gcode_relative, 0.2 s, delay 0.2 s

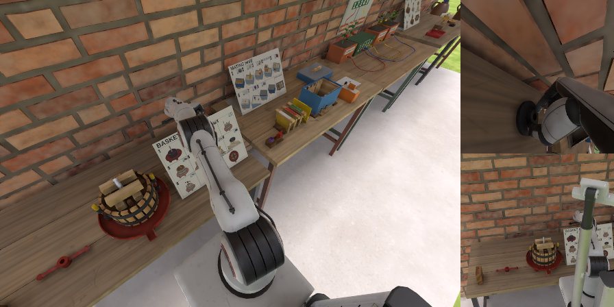R 841 -309 32, -24 -40 -88, 86 -50 0, 15, tips 22 41 176, 21 93 177, 9 62 99, -14 57 88, -30 57 79. Base. Camera 4 108 862, 50 -39 -78, -62 -79 0

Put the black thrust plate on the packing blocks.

G91 G1 X-0.1 Y0.2 Z16.8 A0.0 B0.0 C0.0 S0.4
M100 (middle) 0.1 -0.1 -2.7
M100 (ring) 0.1 0.4 -2.3
M100 (little) 0.0 0.3 -1.0
